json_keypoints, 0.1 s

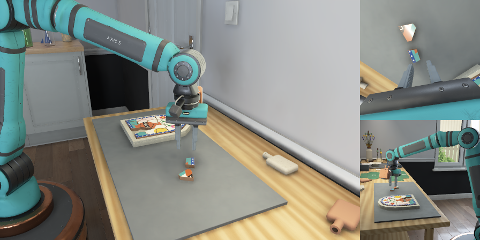R 375 -623 844, 0 1 -100, -55 83 0, 34. Camera -158 -1074 1204, 69 62 -38, 67 -75 0
{"arm": {"points": [374.5, -623.6, 964.1, 389.8, -645.3, 844.1, 360.0, -600.6, 844.2]}}

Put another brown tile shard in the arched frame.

{"arm": {"points": [368.0, -640.9, 952.4, 384.8, -662.7, 832.5, 351.6, -620.4, 832.3]}}
